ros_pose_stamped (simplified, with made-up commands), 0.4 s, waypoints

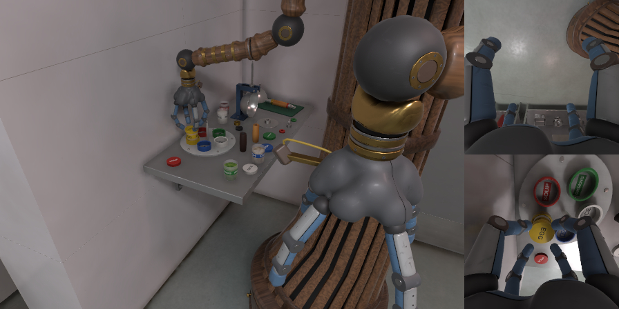R 415 -505 99, 1 1 -100, -11 99 1, 61, tips 0 -40 179, 41 -1 179, 1 41 179, -40 1 178. L 397 516 361, 0 0 -100, 0 -100 0, 195, tips 0 110 179, 110 0 179, 0 -110 179, -110 0 179. Base. Camera 657 767 733, -27 -80 -53, -95 33 -1
right_pose: {position: {x: 0.4150, y: -0.5047, z: 0.0989}, orientation: {x: -0.054, y: 0.999, z: 0.003, w: 0.007}}
right_gripper: {position: 0.0612}
right_thumb: {thumb_x: 0.0000, thumb_y: -0.0400, thumb_z: 0.1788}
right_index: {index_x: 0.0411, index_y: -0.0006, index_z: 0.1787}
right_middle: {middle_x: 0.0009, middle_y: 0.0408, middle_z: 0.1786}
right_ring: {ring_x: -0.0400, ring_y: 0.0007, ring_z: 0.1780}
left_pose: {position: {x: 0.3973, y: 0.5160, z: 0.3611}, orientation: {x: 1.000, y: 0.000, z: -0.001, w: 0.001}}
left_gripper: {position: 0.1954}
left_thumb: {thumb_x: 0.0000, thumb_y: 0.1098, thumb_z: 0.1788}
left_index: {index_x: 0.1098, index_y: 0.0000, index_z: 0.1788}
left_middle: {middle_x: 0.0000, middle_y: -0.1098, middle_z: 0.1788}
left_ring: {ring_x: -0.1098, ring_y: 0.0000, ring_z: 0.1788}
base: {forward: 0.0000, left: 0.0000, turn_left: 0.000}

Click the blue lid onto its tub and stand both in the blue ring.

right_pose: {position: {x: 0.3769, y: -0.4858, z: 0.1598}, orientation: {x: -0.011, y: 1.000, z: 0.002, w: 0.005}}
right_gripper: {position: 0.0642}
right_thumb: {thumb_x: 0.0000, thumb_y: -0.0416, thumb_z: 0.1788}
right_index: {index_x: 0.0423, index_y: 0.0004, index_z: 0.1787}
right_middle: {middle_x: -0.0001, middle_y: 0.0419, middle_z: 0.1786}
right_ring: {ring_x: -0.0421, ring_y: -0.0003, ring_z: 0.1790}
left_pose: {position: {x: 0.3969, y: 0.5160, z: 0.3612}, orientation: {x: 1.000, y: 0.000, z: 0.000, w: 0.001}}
base: {forward: -0.0001, left: 0.0000, turn_left: 0.000}
